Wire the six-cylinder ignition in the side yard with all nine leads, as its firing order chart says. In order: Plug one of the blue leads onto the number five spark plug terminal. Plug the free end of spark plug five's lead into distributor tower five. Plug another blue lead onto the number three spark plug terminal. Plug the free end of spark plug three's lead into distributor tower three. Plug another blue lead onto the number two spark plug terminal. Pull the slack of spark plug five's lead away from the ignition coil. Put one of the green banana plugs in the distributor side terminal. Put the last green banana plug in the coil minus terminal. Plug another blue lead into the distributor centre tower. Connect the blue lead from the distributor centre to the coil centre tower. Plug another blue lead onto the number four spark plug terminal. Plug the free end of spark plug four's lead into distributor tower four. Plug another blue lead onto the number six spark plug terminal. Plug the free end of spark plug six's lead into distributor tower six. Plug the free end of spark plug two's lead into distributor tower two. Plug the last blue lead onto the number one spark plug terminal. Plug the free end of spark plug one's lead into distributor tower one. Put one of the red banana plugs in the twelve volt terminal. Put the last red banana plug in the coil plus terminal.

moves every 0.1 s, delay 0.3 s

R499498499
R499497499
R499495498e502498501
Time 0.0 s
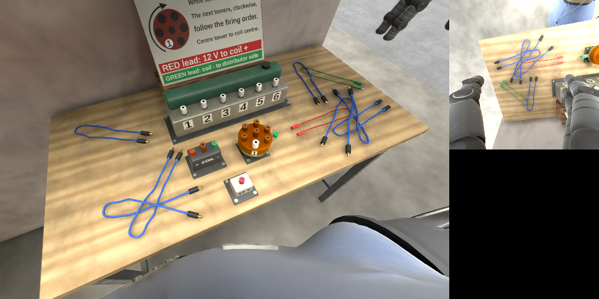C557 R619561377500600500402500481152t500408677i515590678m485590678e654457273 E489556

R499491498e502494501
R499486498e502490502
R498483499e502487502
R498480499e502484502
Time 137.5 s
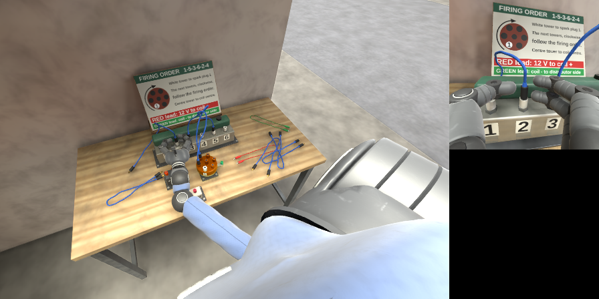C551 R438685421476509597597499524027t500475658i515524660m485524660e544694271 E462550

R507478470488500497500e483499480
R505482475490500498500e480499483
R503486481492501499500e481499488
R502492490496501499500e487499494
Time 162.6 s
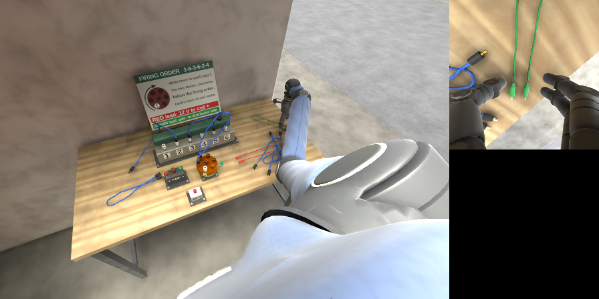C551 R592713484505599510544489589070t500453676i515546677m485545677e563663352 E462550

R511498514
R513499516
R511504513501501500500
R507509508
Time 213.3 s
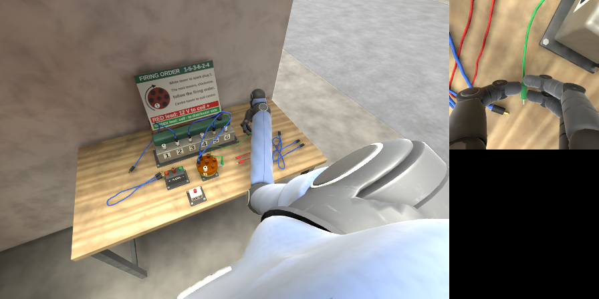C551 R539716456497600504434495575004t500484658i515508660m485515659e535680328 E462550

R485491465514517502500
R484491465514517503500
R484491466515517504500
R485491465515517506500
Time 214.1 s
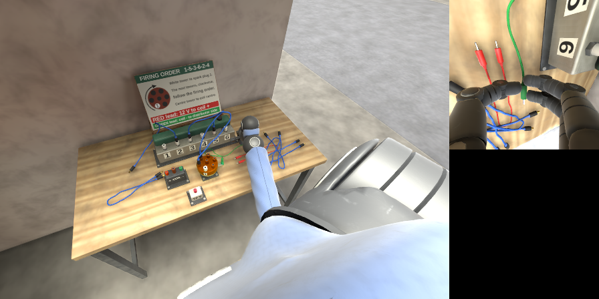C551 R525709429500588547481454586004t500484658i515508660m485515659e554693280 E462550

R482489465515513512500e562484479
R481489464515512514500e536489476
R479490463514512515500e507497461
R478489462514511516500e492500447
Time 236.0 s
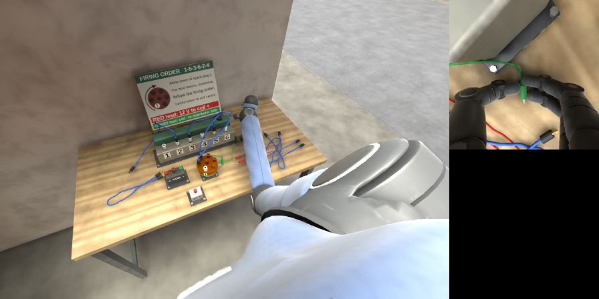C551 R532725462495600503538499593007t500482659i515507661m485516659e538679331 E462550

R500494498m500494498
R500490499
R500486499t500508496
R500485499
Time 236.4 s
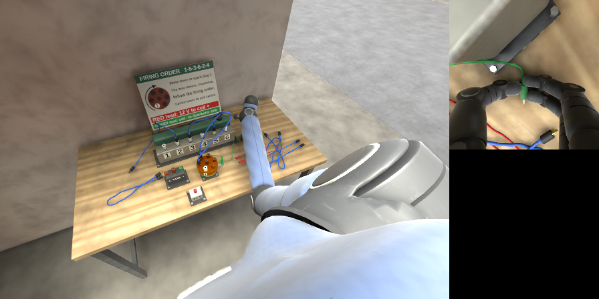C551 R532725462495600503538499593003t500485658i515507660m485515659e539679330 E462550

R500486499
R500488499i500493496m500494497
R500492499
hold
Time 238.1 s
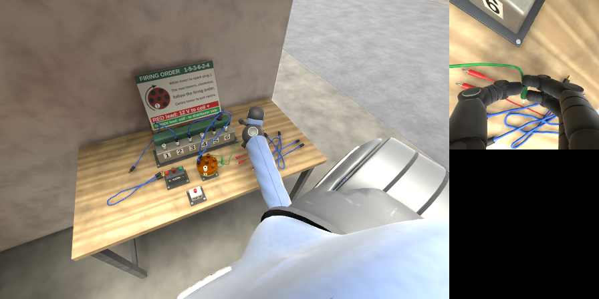C551 R538708435505594534567472568000t500487658i515505660m485514660e566690292 E462550

R499486461517509503500e565481473
R496486462517508503500e568474489
R494487462517506504500e547478491
R489487461518505504500
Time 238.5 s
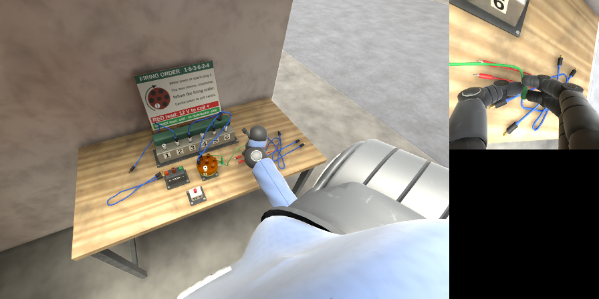C550 R539701416510581558580459544000t500487658i515505660m485514660e595684276 E462550

R485486460520504503500e507497459
R481485462521502502500e503497453
R477486465522500501500e505495456
R471489468523497500500e504495464
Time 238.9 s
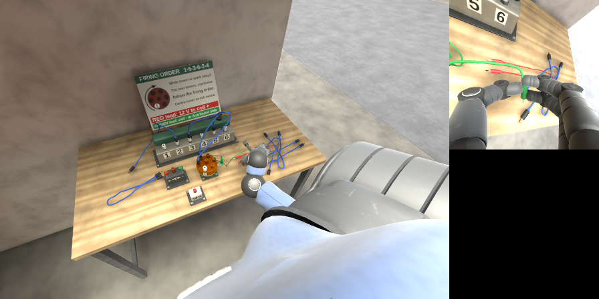C551 R536696402510566575585455528000t500487658i515505660m485514660e607678265 E462550

R466491472523495498500e501497472
R461492477522494496500e495500482
R456493481522493494500e490503491
R454493483521493494500e487506497
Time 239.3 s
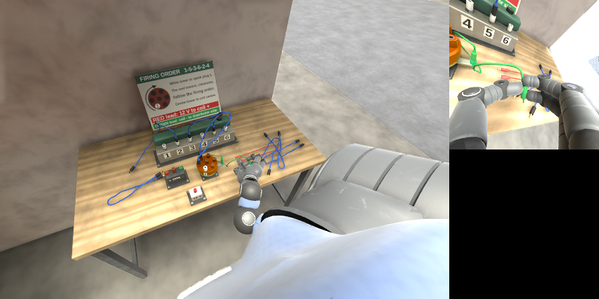C550 R525690388509539592585449514000t500487658i515505660m485514660e607677250 E462550

R451494484520493495500e484508502
R450494485519493497500t500512494i500490495m500489495e483509507
R450494486517492499500t500509495i500492496m500491496
R449493488513490503500t500507497i500494497m500493497
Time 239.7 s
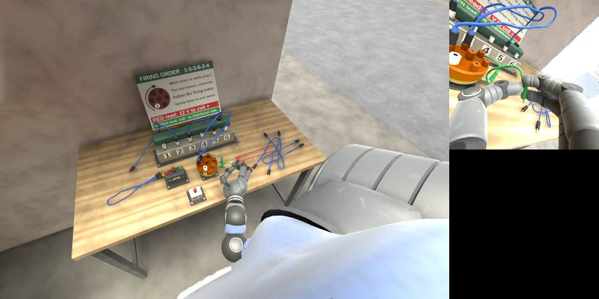C550 R504686379501505600579438502000t500487658i515504660m485514660e600680247 E462550

R449493490508487508500t500505497i500495497m500494497
R452495493500484514500t500503498i500497498m500496498e503501520
R457496497493480519500
R463497502487478523500
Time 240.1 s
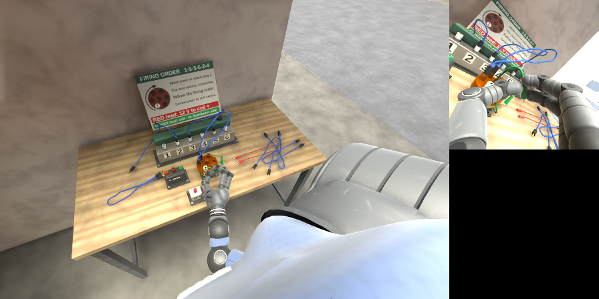C550 R485683374490486598580441500001t500486659i515505660m485514661e593684250 E462550

R469498506483477524500
R469501511483478523500
R467504516484480521500t500505498e521490549
R467509525488485515500
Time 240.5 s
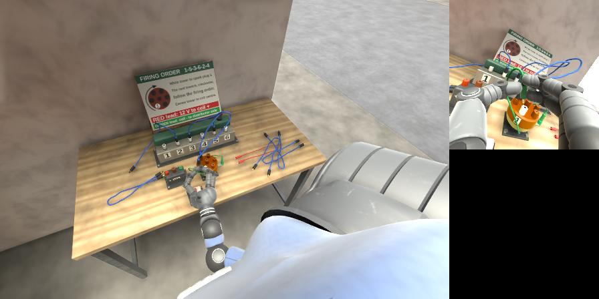C550 R466682374466491593590470530003t500485659i515506661m485514661e600682261 E462550

R470513533494492507500
R476515530
R483513522499498500500
R491508512
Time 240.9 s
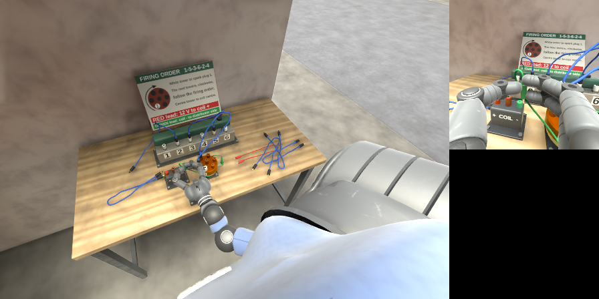C551 R450686384445496583583503555003t500485659i515506661m485514661e600681278 E462550

hold
hold
hold
R500502500495500498500e503499504
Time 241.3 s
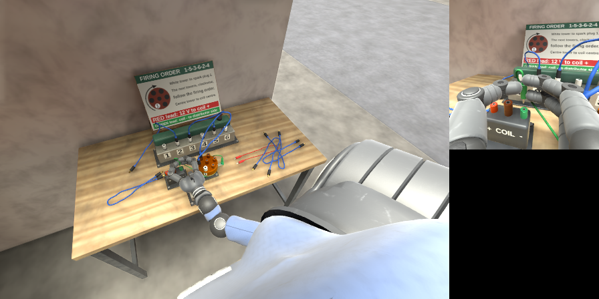C551 R446691391444496582582503557003t500485659i515506661m485514661e596683282 E462550

R500506500492500497500
R501505499494500498500
R500504499
R499502499
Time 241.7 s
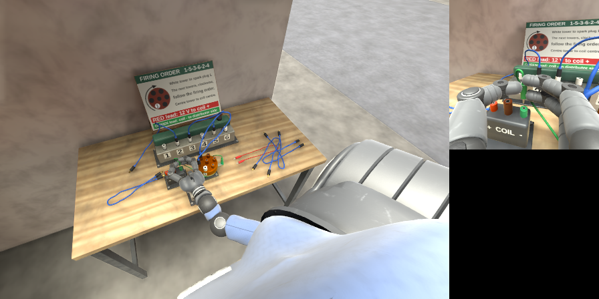C551 R446692391443501582582505556003t500485659i515506661m485514661e597682283 E462550

R499501500
R499501500
R499500500
R499501499
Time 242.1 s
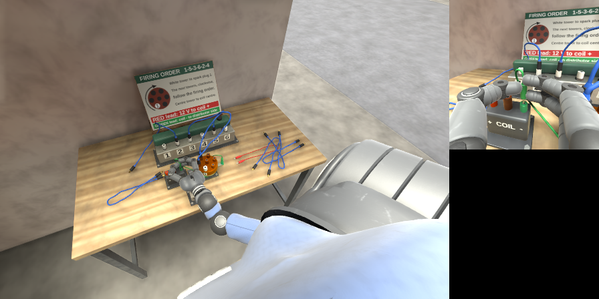C551 R446694391444505582583506556003t500485659i515506661m485514661e596682283 E462550

R500502498
hold
hold
hold
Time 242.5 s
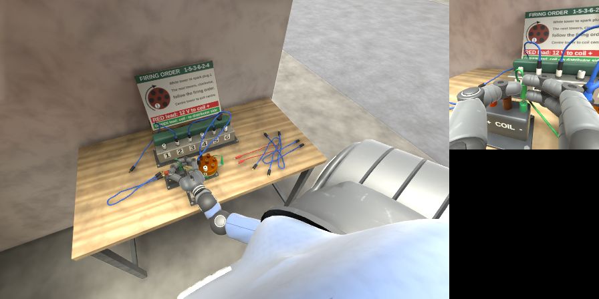C551 R446695392444505582583506556003t500485659i515506661m485514660e596683283 E462550

hold
R500501499
hold
R500501499
hold
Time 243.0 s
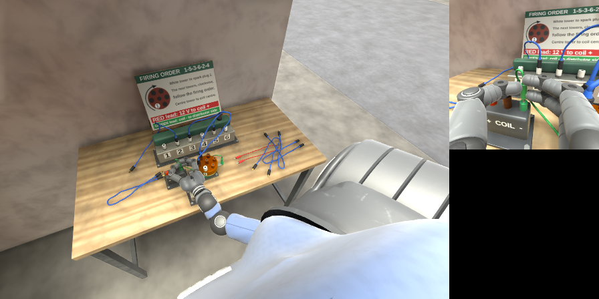C551 R446695392444505582582506556003t500485659i515506661m485514660e596683283 E462550

hold
hold
R500500498
R500501497
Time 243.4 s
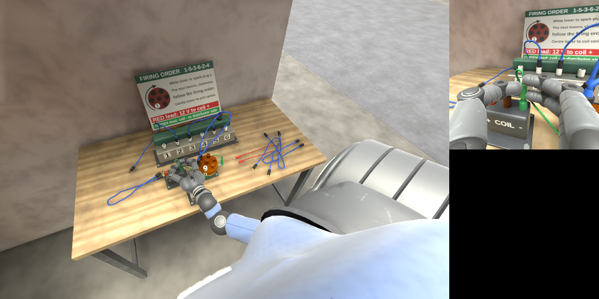C551 R446696392443505582582506556003t500485659i515506661m485514660e596683283 E462550

R500503498
R500504498
R500505498
R500507498e501499502
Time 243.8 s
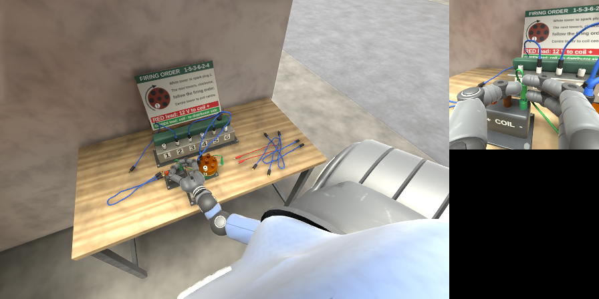C550 R446696392444505582582506556003t500485659i515506661m485514660e596683283 E462550

R500508499e500499503
R500508500e500500501
R499507499e500501500
R500508499
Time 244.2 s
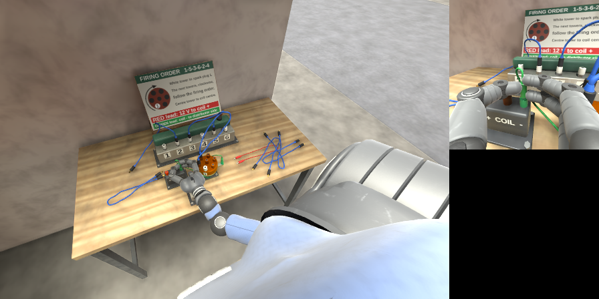C550 R446698392444505582583506556003t500485659i515506661m485514660e596683283 E462550

R500508499
hold
hold
R499503499
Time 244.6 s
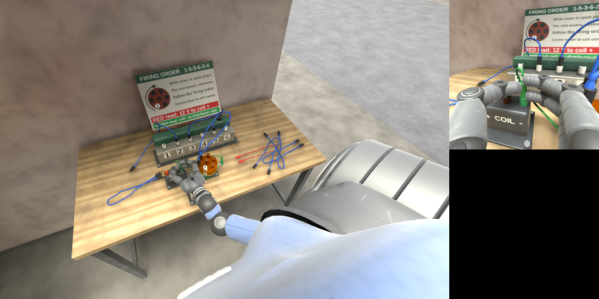C550 R446698392443504582582506556003t500485659i515506661m485513660e596683284 E462550

R499499499
R499498499
R499497499
hold
R500497499m500497499
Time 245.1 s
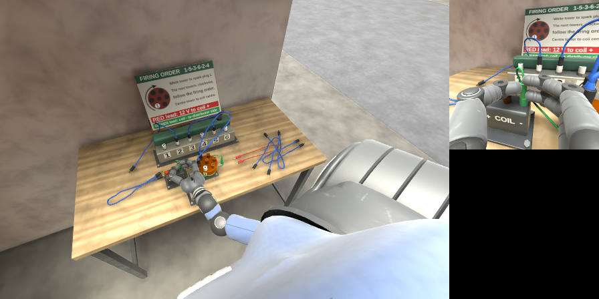C551 R446698391443505582582506556003t500485659i515506661m485514660e596683283 E462550

hold
hold
R499498499t500504498i500496498
R499499499t500499503i500505504m500504505
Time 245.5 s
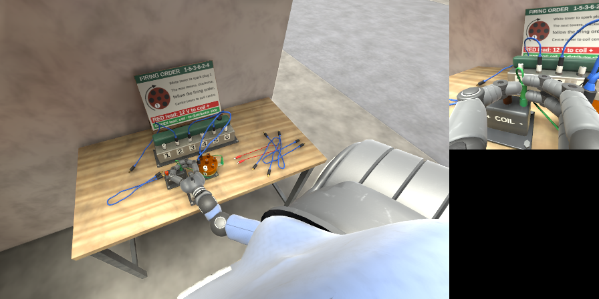C551 R446698391444505582582506556003t500485659i515506661m485514660e596683283 E462550

Rt500482513i500519509m500517511
R500499499t500472515i500535515m500525513
R500498499t500471512i500538513m500528512
R502495496i500525507m500520507
R505492493500500499500i500513502m500518505
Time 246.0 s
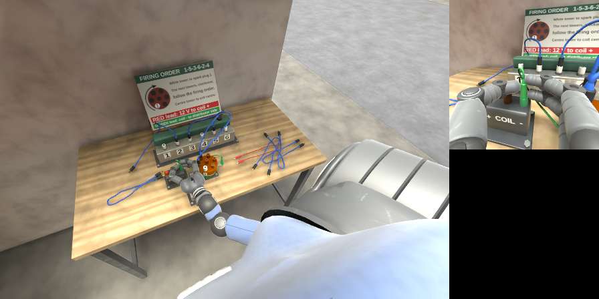C550 R446698391443505582582506556041t500466672i515529673m485530671e596683283 E462550

R508489489499500498500i500507501m500514503
R512484484497500497500e517492497
R515481479495500495500i500501500m500506500
R516478476494500494500i500498499m500502499
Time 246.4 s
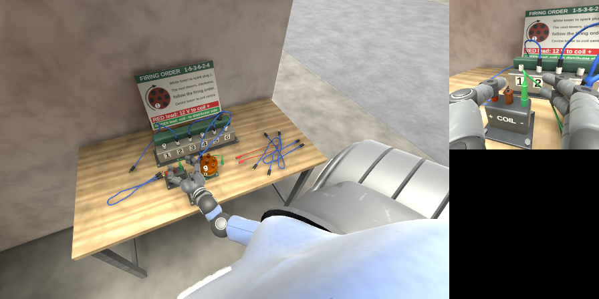C551 R448695389444506583583505556072t500453675i515547677m485548678e598682281 E462550

R517477473493499493500m500499499
R517477472493499492500i500498500m500494499
R517478473492500491500m500493499e514493491
R514482479493500493500e509495493
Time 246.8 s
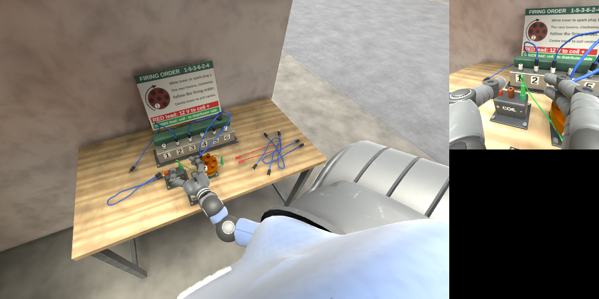C551 R454687379444519581583503556074t500453675i515547677m485553678e607678277 E462550

R509487485495500495500e506497494
R504493491498500497500e503499497
Re502499500
R500499499
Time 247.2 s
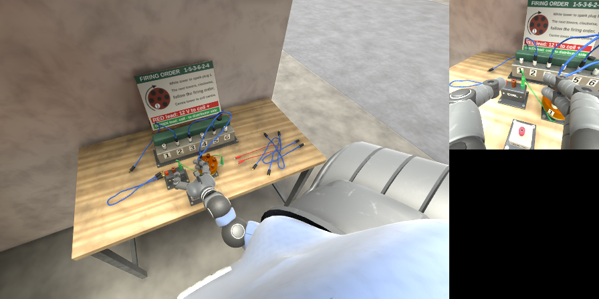C550 R461679370447533578583500556071t500453675i515546677m485546677e610676273 E462550

R500499499500500500500
R501499499t500504495i500496494m500495494
R509500499503503501500t500509489i500488483m500488483
R520502499506506502500t500512484m500488484
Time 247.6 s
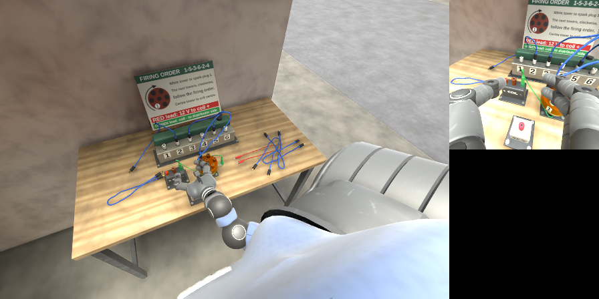C550 R461679369447534578583500556071t500453675i515546677m485546677e610676272 E462550

R532505499508509504500t500511488i500490489m500490489
R541507501509511506500i500490497m500490497
R546509504509512506500i500494499m500494499
R547510508507512506500t500502500i500495500m500495500
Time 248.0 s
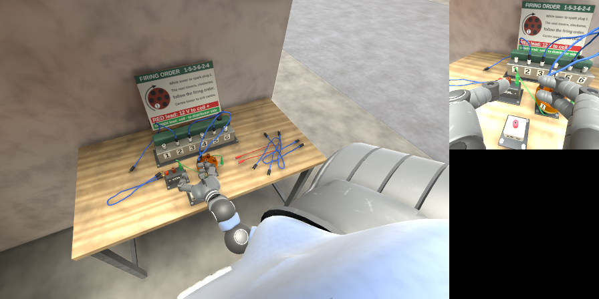C550 R470680369452527584587499550045t500465661i515533661m485533661e614674264 E462550

R546511512504512507500t500504500i500496500m500496500e514489485
R544511515500511507500t500506500e513491491
R543511519496511506500t500504499i500499499m500499499e510493495
R540512522492511505500t500508497i500496498m500496498e507494499
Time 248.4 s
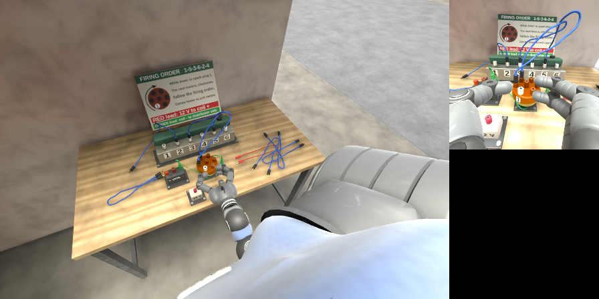C550 R491685373465514593594504534034t500469659i515526660m485526660e622668255 E462550

R537512526488512505500t500500499i500498499m500499499e504497506
R532511530484512504500t500504498i500495498m500495498
R527510532481512503500t500499502i500501501m500501501
R523510532479512503500
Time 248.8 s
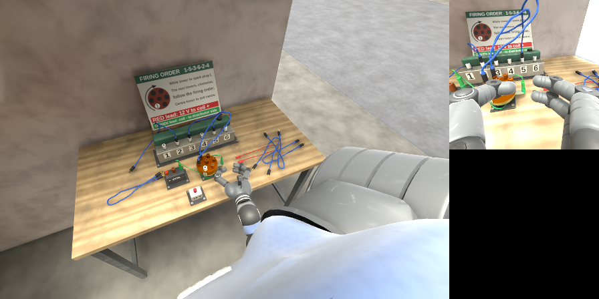C550 R509691383479522595597516518024t500476657i515523659m485522659e626666255 E462550

R519511530477512502500e489509533
R518510529476512501500
R518511527476512501500
R517511523477511501500
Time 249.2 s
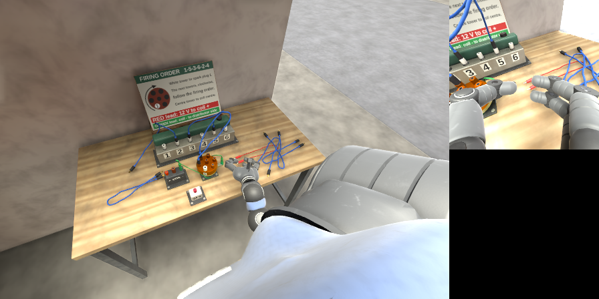C550 R521697397493550586597523495025t500475659i515523660m485523660e622669265 E462550

R514507516480509501500e468520501
R511505508485507500500e452528484
R509505505487505500500e434535475
R507507504487505501500
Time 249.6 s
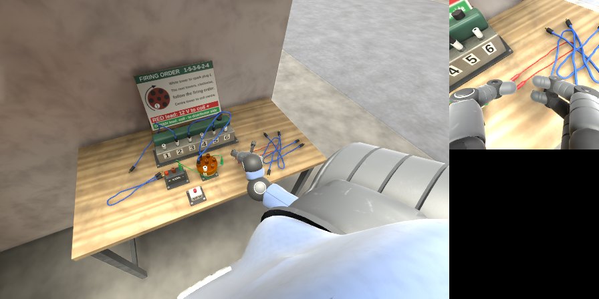C551 R529702407504575566594520472025t500475659i515523660m485523660e614674275 E462550

R510510506483506501500
R513514506478508503500e423525515
R515517502474508504500e432517527
R515518497473506504500e449509535
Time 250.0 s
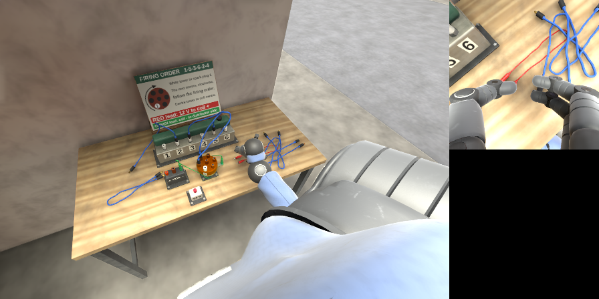C550 R534707411508588547591513460025t500475659i515523660m485523660e586687271 E462550

R512514494476504505500e466503533
R509510492481502505500e478500526
R505505494489501503500e489499516
Re498500508
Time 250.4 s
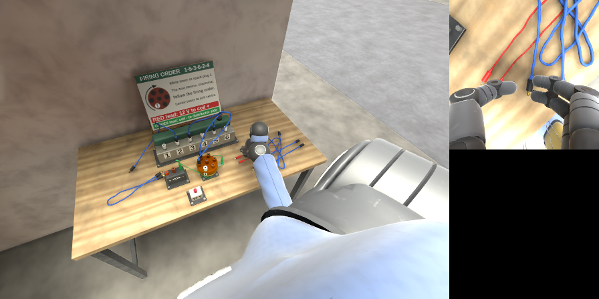C551 R541715409503599510586503449025t500475659i515523660m485523660e562692281 E462550

hold
R500498499500500499500
hold
hold
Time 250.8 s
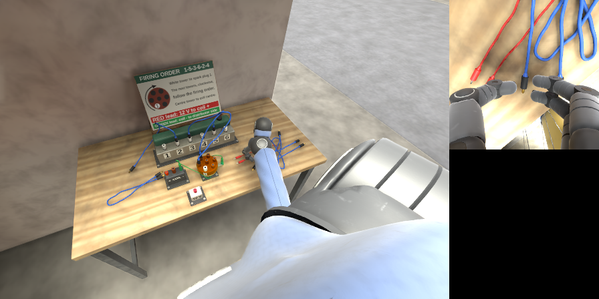C551 R542717407500600500586500448025t500475659i515523660m485523660e559692285 E462550

hold
R500506499501502500500
R501513500502504500500
R501516500501504500500
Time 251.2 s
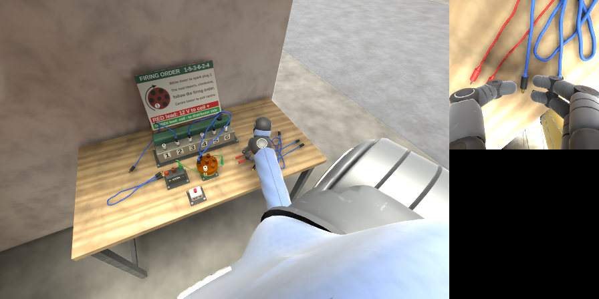C551 R542717407501600500586499448025t500475659i515523660m485523660e560692285 E462550

R500515499
R500511499499501500500
R500506499
R500502499
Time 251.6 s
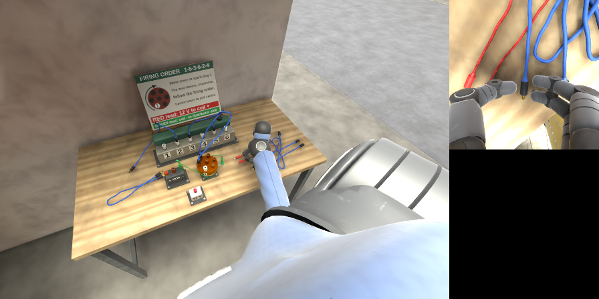C551 R543724408500600500583500444025t500475659i515523660m485523660e558693283 E462550

hold
Rt500499500
hold
Rt500504500i500496500m500496500
hold
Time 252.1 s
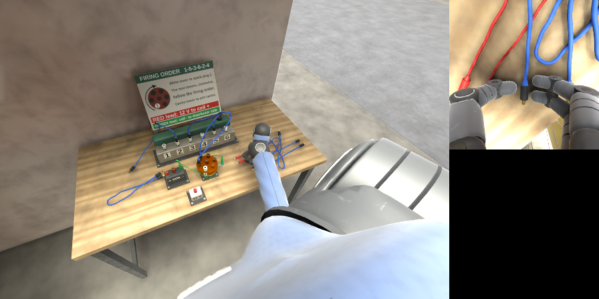C551 R543726408500600500583500444025t500475658i515523660m485523660e558693283 E462550

Ri500496500m500495500
Rt500503500i500496500m500495500
Rt500503500i500496500m500495500
Ri500496500m500495500
Rt500503500i500496500m500500501
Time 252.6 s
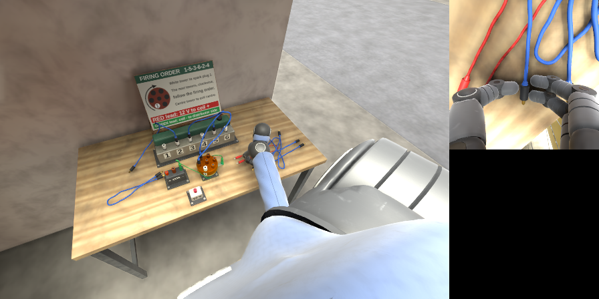C551 R543726408500600500583500444017t500479658i515519660m485518660e558693283 E462550

R499500499t500498500i500496500m500501500
R499501499i500496500
R500501498i500496501
Ri500496501
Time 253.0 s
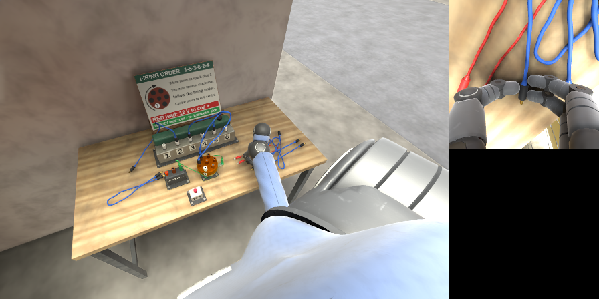C551 R543726408500600500583500444011t500482658i515514660m485516660e558693283 E462550

Rt500499501i500496501
Ri500496501
R499500499i500496501
R499499499i500495501
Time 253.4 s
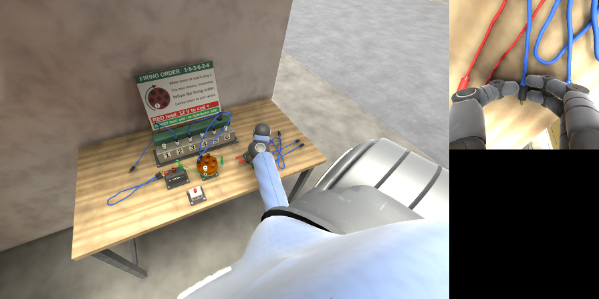C551 R543726408500600500583499444011t500479658i515510660m485516660e558693283 E462550

R499496499501500500500i500495500
R499492499502500500500i500495500
R500487499502500500500t500504499i500498498m500499500
R500484498503500499500t500508497i500496496m500496498
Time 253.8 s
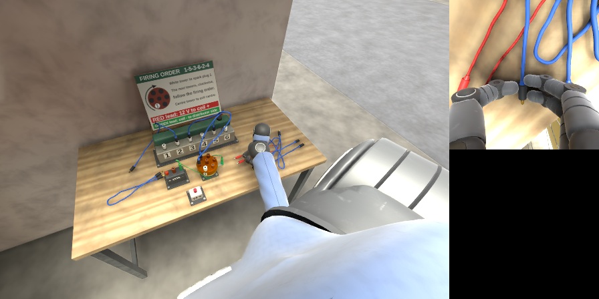C551 R543725408501600500583500444011t500478659i515507661m485517660e558693283 E462550

R500485498503500499500t500512495i500493495m500493497
R501488498t500512495i500491495m500492497
R500493499501500500500
Rt500506497i500493496m500495498
